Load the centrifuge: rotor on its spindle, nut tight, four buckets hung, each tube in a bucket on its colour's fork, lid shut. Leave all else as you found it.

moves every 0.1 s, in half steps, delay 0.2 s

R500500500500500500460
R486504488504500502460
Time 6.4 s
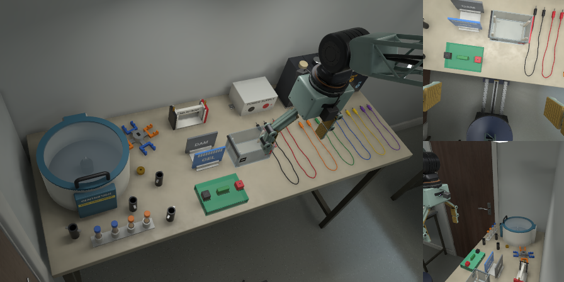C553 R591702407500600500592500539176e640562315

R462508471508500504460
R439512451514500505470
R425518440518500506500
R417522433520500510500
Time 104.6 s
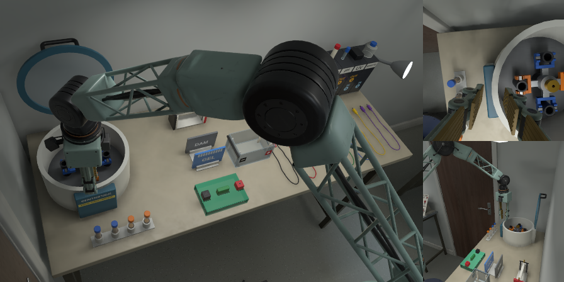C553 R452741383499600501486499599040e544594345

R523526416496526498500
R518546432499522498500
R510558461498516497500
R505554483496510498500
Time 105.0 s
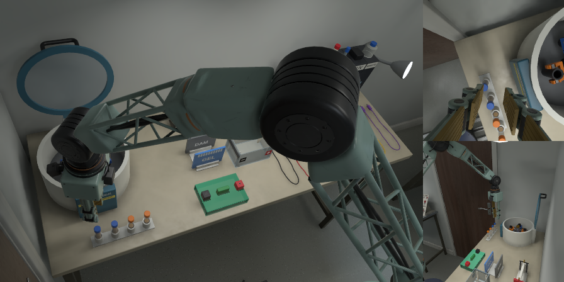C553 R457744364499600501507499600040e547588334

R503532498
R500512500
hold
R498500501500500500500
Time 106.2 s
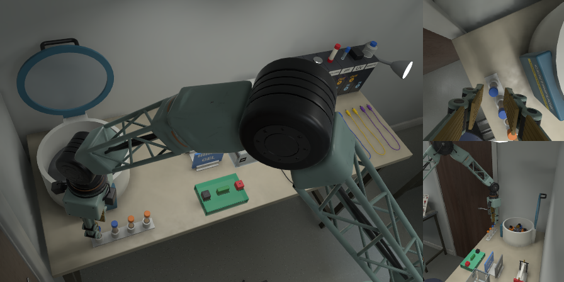C553 R459759360501600500513500599040e541593334

hold
hold
R500500500500500500476
hold
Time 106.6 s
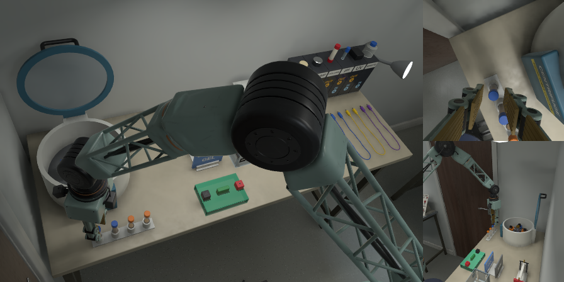C553 R459762360500600500513500599040e539595334

R500500500
hold
hold
hold
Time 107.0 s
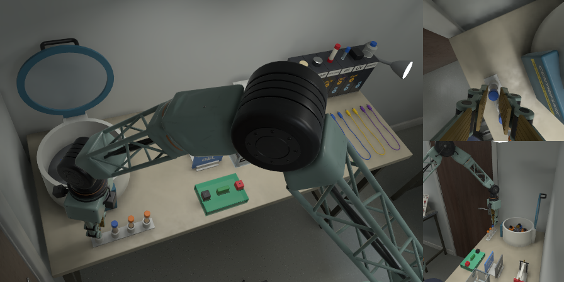C553 R459762360501600500513500599018e539595335

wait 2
R500472500
R500442500
R498412501500506500500
R493402508500514500500
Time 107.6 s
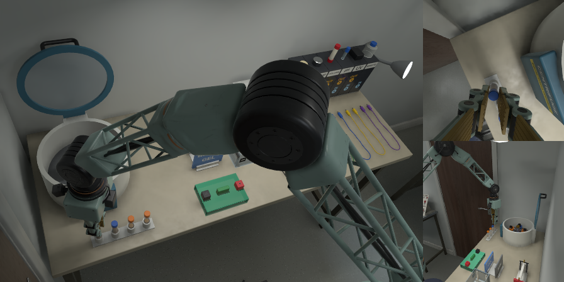C553 R459759360501600500513500599018e540595334

R486398518500524500500
R477400533500532500500
R465418553499538498500
R455436569499544498500
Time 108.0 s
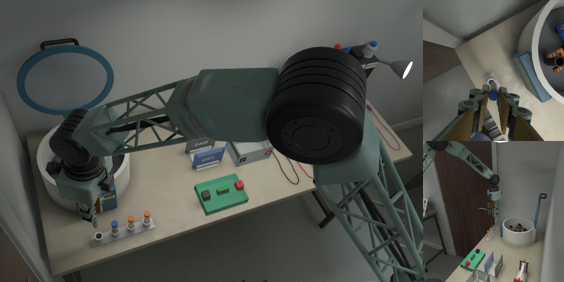C553 R457738362499600500525500597018e548586332

R446458580499546498500
R441472587500546500500
R439490591502548499500
R439500591503548500500
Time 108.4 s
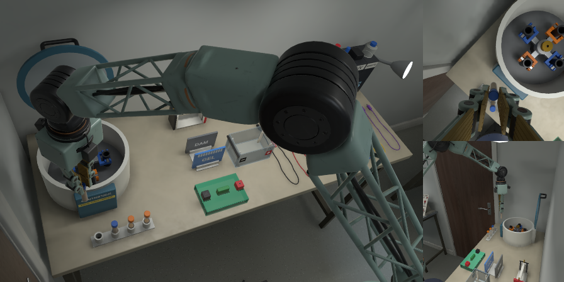C553 R447725377500600499554501584018e547588338

R438510592501546502500
R438514592502542503500
R439526591502538503500
R443538580504532502500
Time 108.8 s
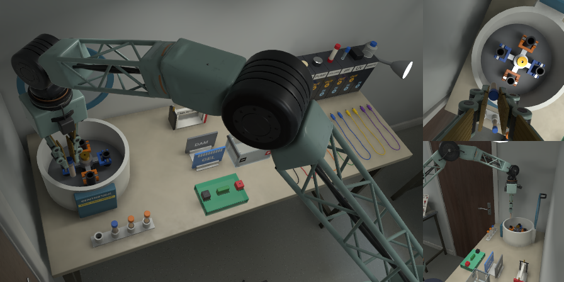C553 R435724395502600498579500561018e538603349

R462546558504522502500
R477550533502514503500
R491532512
R495514504
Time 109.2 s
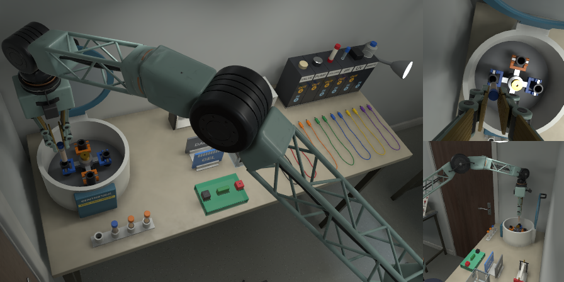C553 R426732410502600498590499544018e528622360

hold
hold
R500502500501500502500
hold
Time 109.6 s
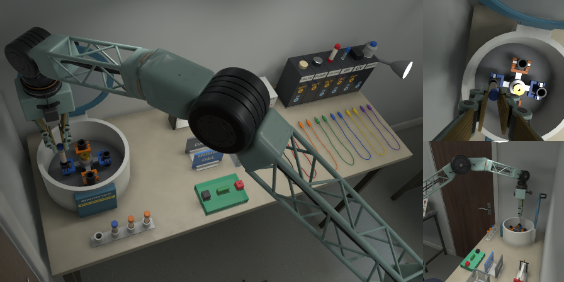C553 R425734411501600499590500543018e527624360

R500506500
R499520498
R499532498
R499538498
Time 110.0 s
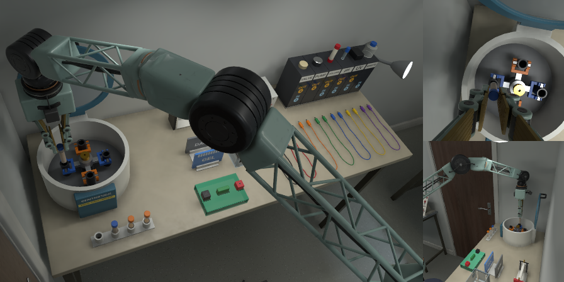C553 R425735411500600500590500543018e528623360

R500544500
R500552500
R500550500
R500538500
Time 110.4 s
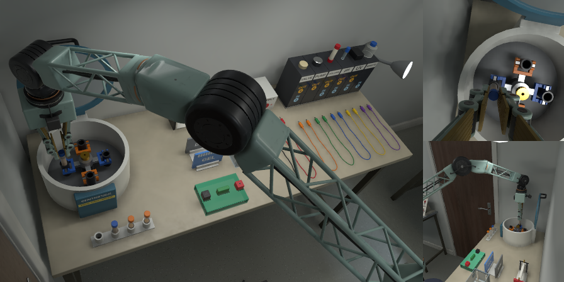C553 R425744410500600499590500543018e526626361

R500522500
R500510500
hold
R500502500
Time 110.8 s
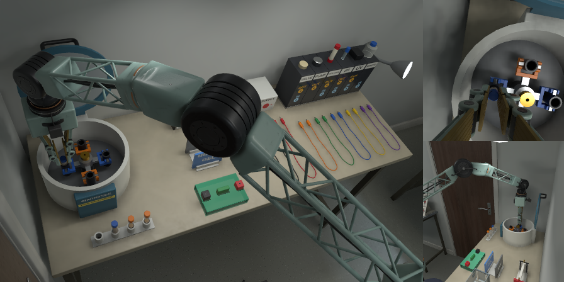C553 R425751410500600499590500543018e525629362

hold
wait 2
R500502500500500500513
hold
hold
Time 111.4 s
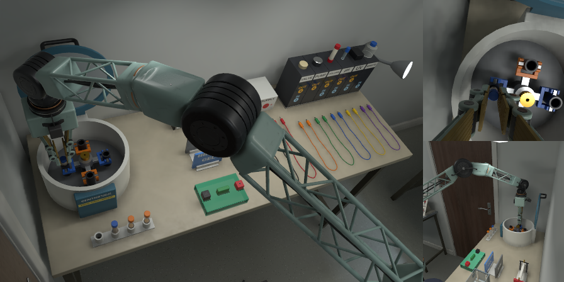C553 R425751410500600500590500543018e525629362

hold
hold
hold
hold
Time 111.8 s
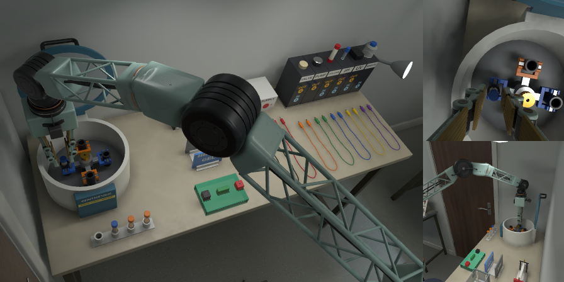C553 R425752410500600500590500543031e525629362

hold
R500474500
R503450495
R521438478
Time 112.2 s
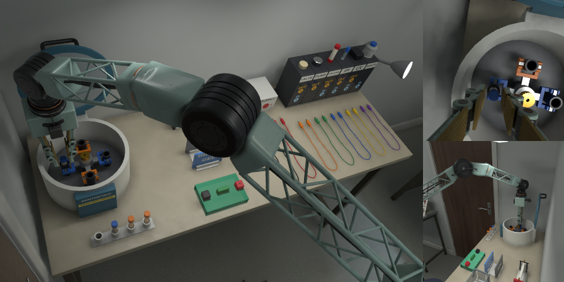C553 R425751410500600500590500543031e525629362

R541450458500500500508
R560468440
R571482429
R576496425
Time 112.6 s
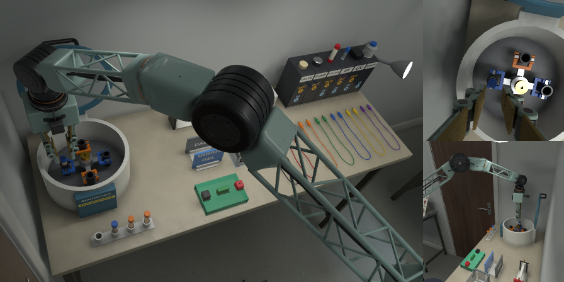C553 R429741406500600500590500543031e530618358

R578500424
R576504422
R576506422
R578512424
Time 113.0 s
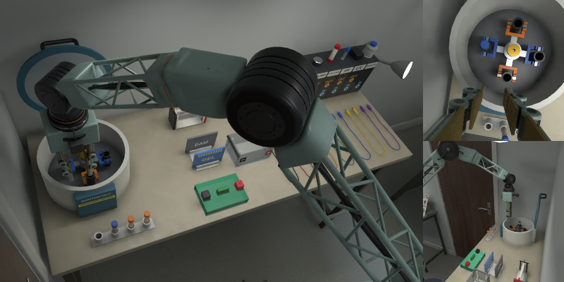C553 R444740391498600501590501543039e540599348

R574518426
R570532427
R563544435
R544550455
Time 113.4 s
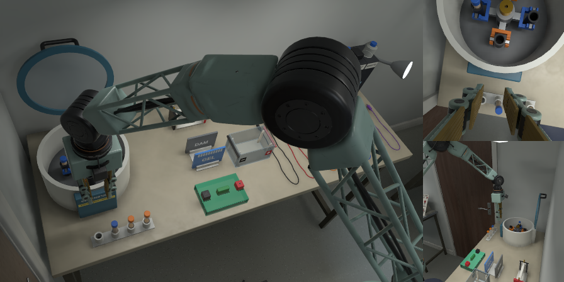C553 R460742375498600501590501543039e549587339

R523550477
R508534494
hold
hold
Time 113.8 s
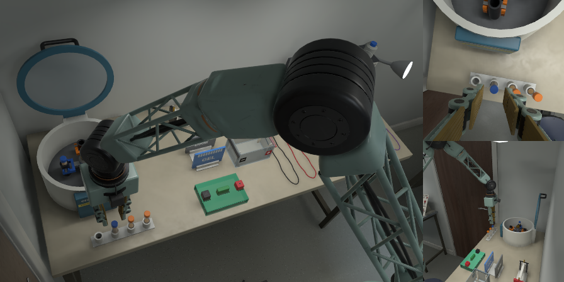C553 R470752365499600501590501543039e550585335

hold
hold
hold
R500520500
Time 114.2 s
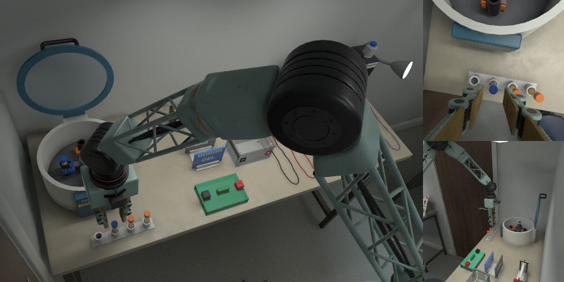C553 R470753364500600500590500543039e549586336

R500540500
R498546501
R500536500
R500518500
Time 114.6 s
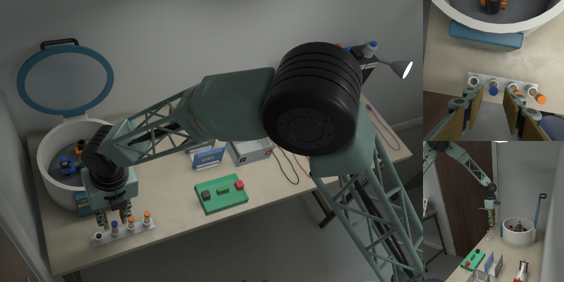C553 R470757365500600499590500543039e547588337

hold
hold
R500500500500500500477
hold
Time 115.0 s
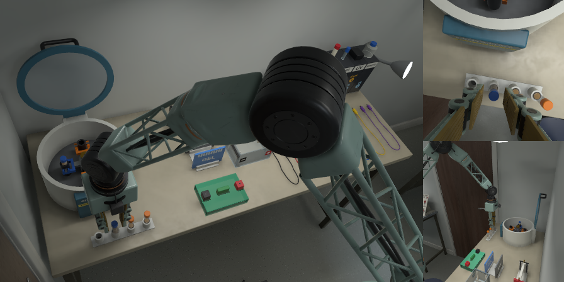C553 R470762365500600499590500543039e545591338

hold
hold
hold
hold
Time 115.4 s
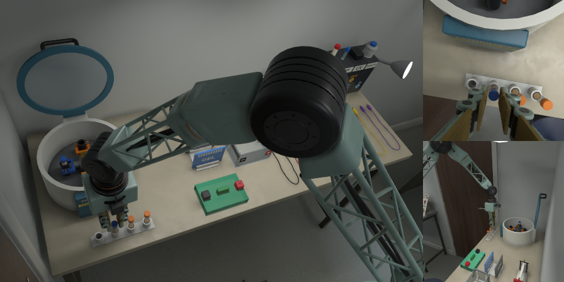C553 R470762365500600499590500543018e545591338

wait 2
R500474500
R500444500
R500412503
R497402510
